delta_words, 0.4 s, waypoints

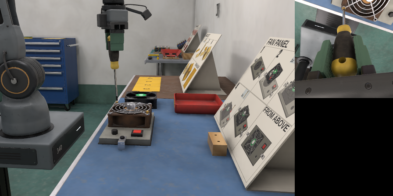R -99 53 835, 0 100 0, 43 0 -90, 31. Base. Camera 288, 0 25 97, 100 -1 0

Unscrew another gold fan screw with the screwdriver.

R left 1 down 3 close 10 B500500500
